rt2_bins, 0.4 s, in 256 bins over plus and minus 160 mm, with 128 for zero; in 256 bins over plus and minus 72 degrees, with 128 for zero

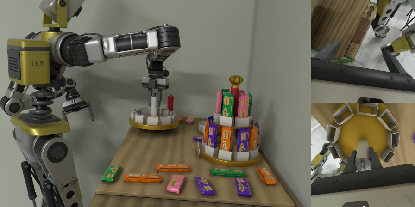R 410 -201 988, 0 0 -100, 49 -87 0, 29. L 211 113 859, -5 -62 -78, -82 47 -32, 110. Base. Camera -538 -1291 1292, 64 74 -20, 76 -65 4

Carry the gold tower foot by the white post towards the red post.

0 133 135 105 128 128 139 202 128 128 128 128 128 128 0 128 128 128
